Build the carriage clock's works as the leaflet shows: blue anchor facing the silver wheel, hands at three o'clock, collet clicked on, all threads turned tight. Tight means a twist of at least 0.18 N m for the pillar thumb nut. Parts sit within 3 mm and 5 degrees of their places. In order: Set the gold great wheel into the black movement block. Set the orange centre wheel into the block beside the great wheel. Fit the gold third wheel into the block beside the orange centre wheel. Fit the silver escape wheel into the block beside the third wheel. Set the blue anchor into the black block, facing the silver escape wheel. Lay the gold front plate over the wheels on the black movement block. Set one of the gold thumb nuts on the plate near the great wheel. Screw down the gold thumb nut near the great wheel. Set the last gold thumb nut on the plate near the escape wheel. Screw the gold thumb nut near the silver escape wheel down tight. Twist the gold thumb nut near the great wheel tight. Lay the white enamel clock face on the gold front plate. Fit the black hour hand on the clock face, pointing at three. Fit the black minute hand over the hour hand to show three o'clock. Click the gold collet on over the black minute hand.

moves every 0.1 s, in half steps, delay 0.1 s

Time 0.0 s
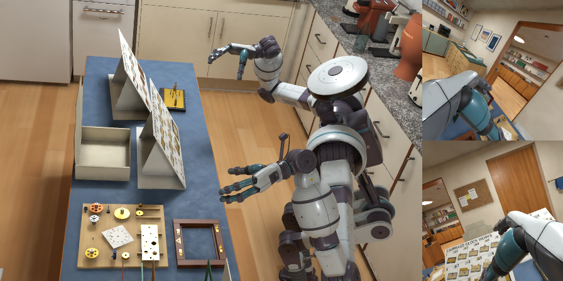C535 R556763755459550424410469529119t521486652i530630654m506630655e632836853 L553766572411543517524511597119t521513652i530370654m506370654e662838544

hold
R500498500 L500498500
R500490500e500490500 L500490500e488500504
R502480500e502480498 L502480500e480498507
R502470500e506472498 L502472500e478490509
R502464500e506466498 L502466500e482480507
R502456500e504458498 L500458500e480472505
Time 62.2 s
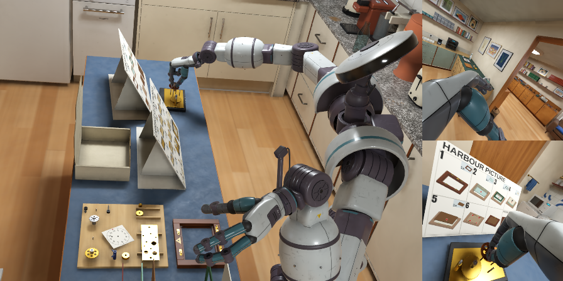C535 R504821811488599501411489544000t522544653i524571655m509556578e640743767 L525695448410543504509511599119t521514652i530370654m506370654e610783449

hold
hold
hold
hold
R500500500
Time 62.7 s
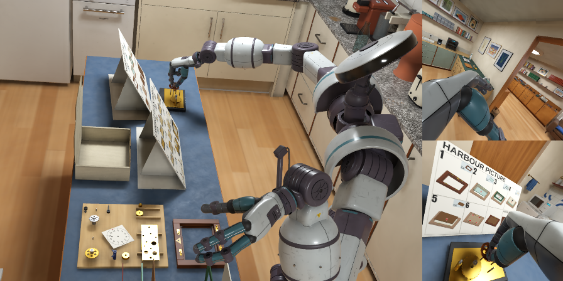C535 R504821811488599501411489544000t522544653i524570655m509556578e640742767 L525695448410543504509511599119t521514652i530370654m506370654e610783449

R500502500
hold
R500502500
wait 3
R498502501498500497500
R498502504496500493500
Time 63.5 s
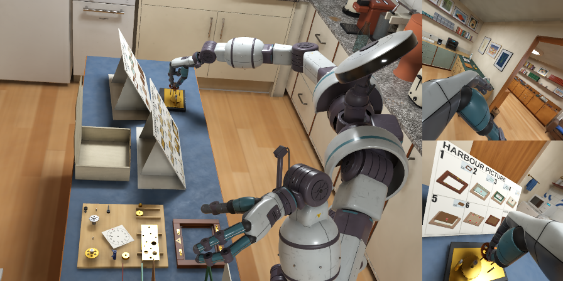C535 R504822811488599501411489544000t522544653i524570655m509556578e640742767 L525695448410543504509511599119t521514652i530370654m506370654e610783449

R498504504495498492500
R497504502494498494500
R498506501
R500508500
R500510500
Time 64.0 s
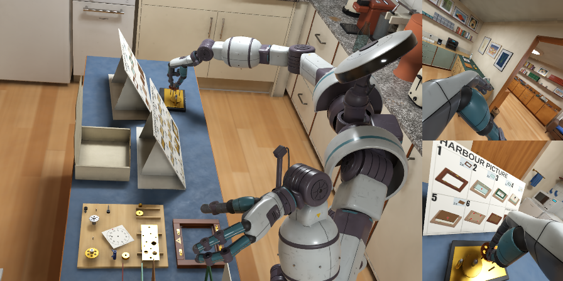C535 R504823811493600497410495543000t522544653i524570655m509556578e637745766 L525695448410543504509511599119t521514652i530370654m506370654e610783449

R500510500
R500512500
R500512500
R500512500
R501510502
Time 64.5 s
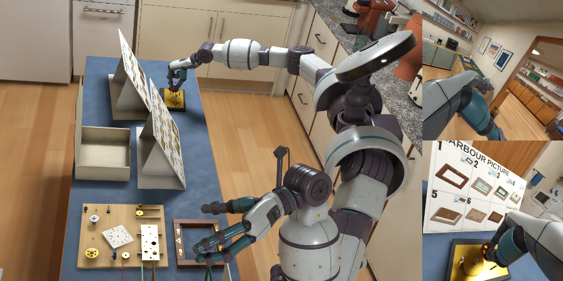C535 R504826811493600497410495543000t522544653i524570655m509556578e636747766 L525695448410543504509511599119t521514652i530370654m506370654e610783449

R501510502
R500512500
R500512500
R501512502
R501510502
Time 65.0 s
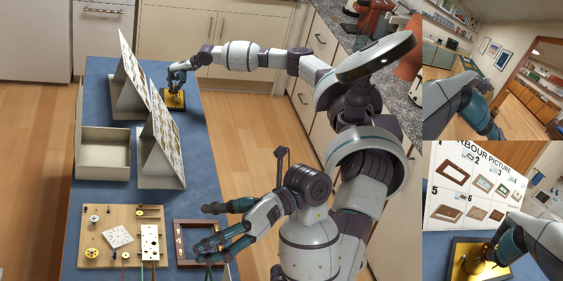C535 R504829811493600497410495543000t522544653i524570655m509556578e636748765 L525695448410543504509511599119t521514652i530370654m506370654e610783449

R500512500
R500512500
R500514500
R500512500t500510496
R502512499
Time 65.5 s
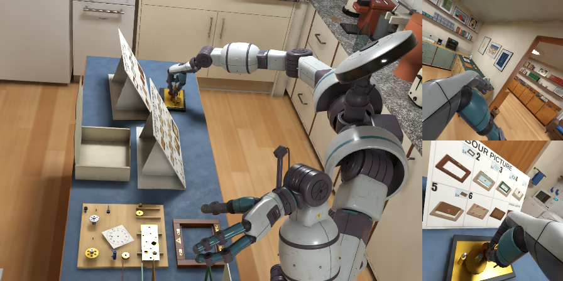C535 R504832811493600497410495543000t522544653i524570655m509556578e635749765 L525695448410543504509511599119t521514652i530370654m506370654e610783449

R502510499
R500510500
R501508502
hold
R500500500
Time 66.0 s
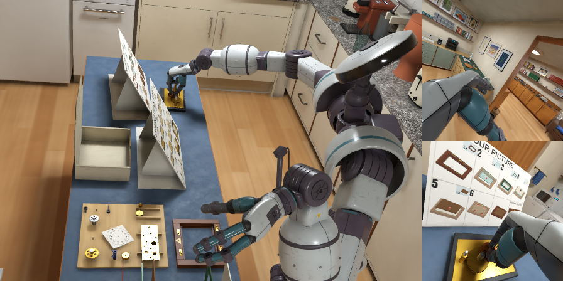C535 R504834811493600497410495543000t522544652i524570655m509556578e634750765 L525695448410543504509511599119t521514652i530370654m506370654e610783449

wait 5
R501500502t500508498i502491497
Rt500503499i501497499
Rt500499500i500501500
hold
Rt500499500
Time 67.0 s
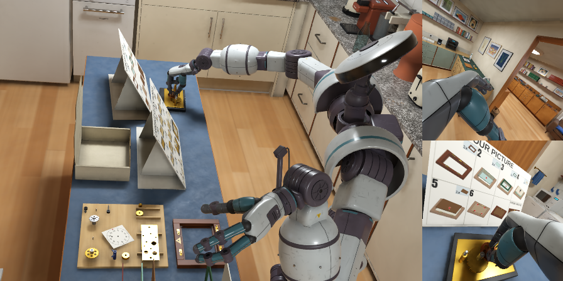C535 R504834811493600497410495543002t522542653i524572655m509556578e635750765 L525695448410543504509511599119t521514652i530370654m506370654e610783449

Rt500499500i500501500
Rt500497500i499502500
Ri499502500
Rt500497500
hold
R500498500
R500478500
R500452500
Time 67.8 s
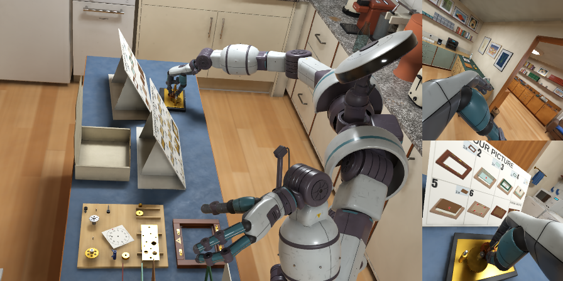C535 R504834812493600497410495543006t522539652i524574655m509556578e635750765 L525695448410543504509511599119t521514652i530370654m506370654e610783449

R500430500i500502500m500498504
R501426497t500501501m500496507
R502418499499500498500m500499506
R501412497m500500504
R495408477503496501500m500500503
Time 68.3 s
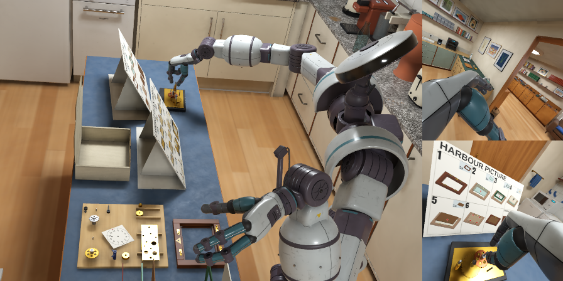C535 R504818811493600497410495543005t522540653i524576655m509553584e638743767 L525695448410543504509511599119t521514652i530370654m506370654e610783449

R490414452506492506500m500500503
R486426426510488508500m500500503
R482436412511486510500m500500503
R479442404511484510500m500500503
R479444404511484510500m500500503
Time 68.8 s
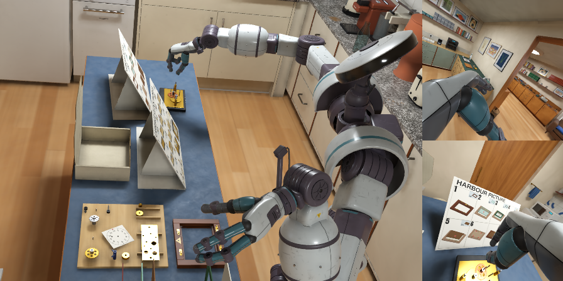C535 R501797798488599503408488536005t522540653i524576655m509554589e644734769 L525695448410543504509511599119t521514652i530370654m506370654e610783449

R481444403509484511500m500501503
R482444405509484511500
R482444405511484510500
R481446403511484510500
R479444404511484510500
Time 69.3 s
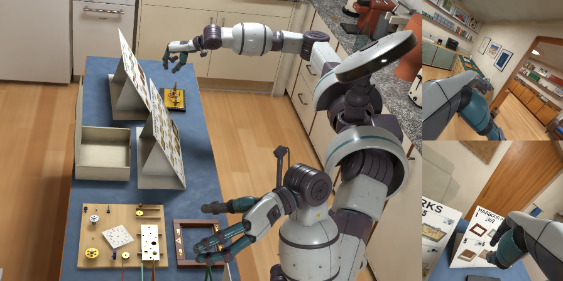C535 R495780771477597512405475519005t522540653i524576655m509554593e647729770 L525695448410543504509511599119t521514652i530370654m506370654e610783449

R480444406511484510500
R480446406509484511500e487506499
R482444405510484512500e482510497
R481444403511484510500e475514497
R480454401510484508500
